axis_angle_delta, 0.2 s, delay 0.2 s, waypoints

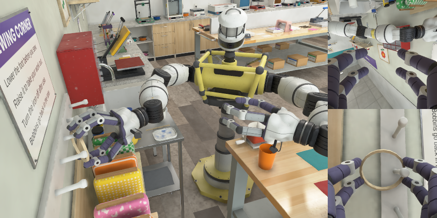R 1252 -259 1246, 92 -38 0, 0 0 100, 106, tips 30 -67 234, 29 65 235, -29 68 235, -29 -65 234. L 863 198 1272, -26 -97 0, 95 -26 17, 79, tips 30 52 235, 29 -53 234, -29 -53 235, -29 53 235. Camera 1719 347 1768, -76 -42 -49, -45 89 -6

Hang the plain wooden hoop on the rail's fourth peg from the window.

right position: 0.0 0.0 0.0; rotation: 0.13 0.97 -0.22 0.2; gripper: 12.1; thumb: 0.0 -1.1 0.0; index: 0.0 1.2 0.0; middle: 0.0 1.1 0.0; ring: 0.0 -1.2 0.0
left position: 0.0 0.0 0.0; rotation: 0.84 -0.50 -0.19 0.6; gripper: 8.0; thumb: 0.0 0.0 0.0; index: 0.0 0.1 0.0; middle: 0.0 0.0 -0.1; ring: 0.0 -0.1 -0.1
